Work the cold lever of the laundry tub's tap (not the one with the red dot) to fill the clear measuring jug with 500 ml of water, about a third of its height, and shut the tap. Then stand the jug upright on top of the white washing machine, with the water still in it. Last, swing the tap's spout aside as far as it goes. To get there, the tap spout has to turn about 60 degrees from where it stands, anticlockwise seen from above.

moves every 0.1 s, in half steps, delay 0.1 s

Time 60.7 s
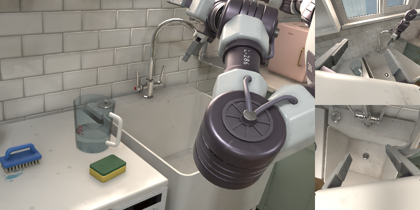C524 R542604605462591515539501592096e627536583 L522536471465507594588537530104e531556348

R508496533503488501500
hold
R503496501
hold
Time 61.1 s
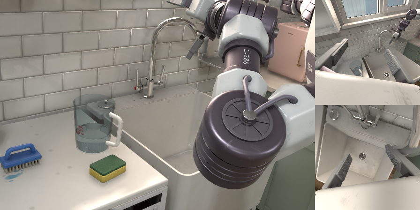C524 R543605613460591511530501595096e628536583 L522536471465507594588537530104e531556348

hold
hold
R503498501
R502498506500498500500
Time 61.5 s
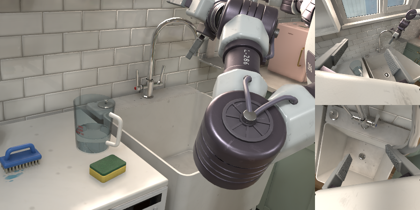C524 R543604613461591512530501595096e628536583 L522536471465507594588537530104e531556348

R502498508500496500500
R503498510500496500500
R503498510500496500500
R505498509500494500500
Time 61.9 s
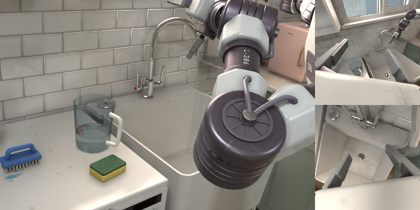C524 R544604615460591511528501596096e627535583 L522536471465507594588537530104e531556348

R504496507500494500500
R501498497500500500500
hold
hold
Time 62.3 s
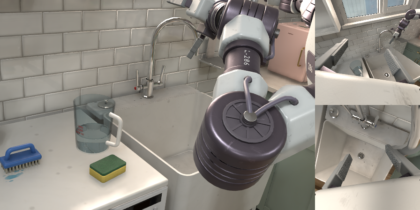C524 R544604616460591510526501597096e626535583 L522536471465507594588537530104e531556348

hold
hold
hold
R502496485500498500500
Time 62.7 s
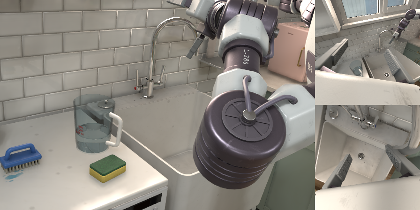C524 R544605616460591510526501596096e626535583 L522536471465507594588537530104e531556348

R501496468500498500503
R512492450
R526490435500500500507
R535486426
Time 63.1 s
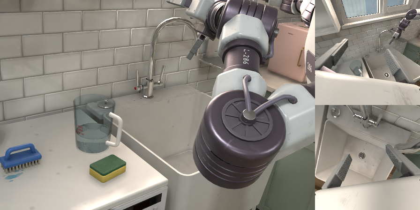C524 R544604611461591510526501597099e628536583 L522536471465507594588537530104e531556348

R538488427
R530490442
R520494458e518496496
R510496478e510488499
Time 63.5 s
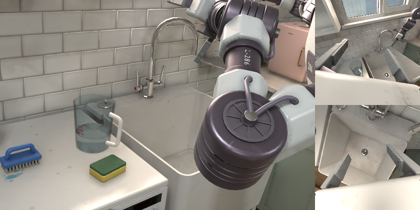C524 R550602597460591510526500597103e637538581 L522536471465507594588537530104e531556348

Re500492500
hold
hold
hold
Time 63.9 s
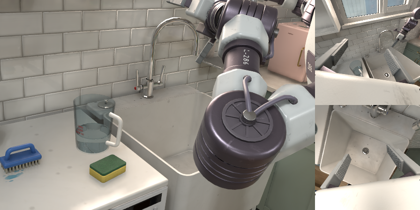C524 R551602595460591510526501597103e638537581 L522536471465507594588537530104e531556348

R503498497
hold
R503500495
hold
hold
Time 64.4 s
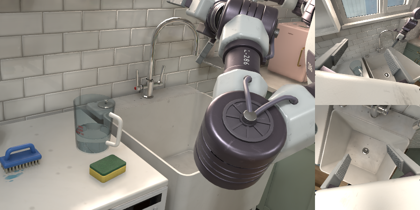C524 R551602595460591510526501597103e638537581 L522536471465507594588537530104e531556348

R503496497
hold
hold
hold
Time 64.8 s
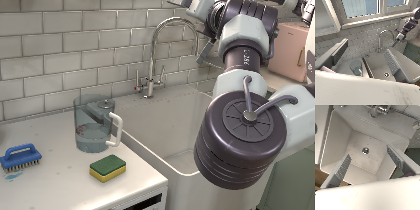C524 R552602595460591510526501597103e639537581 L522536471465507594588537530104e531556348

hold
hold
hold
hold
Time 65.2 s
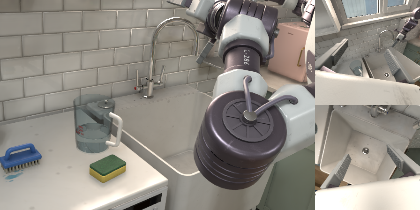C524 R551602595460591510526501597103e639537581 L522536471465507594588537530104e531556348

done
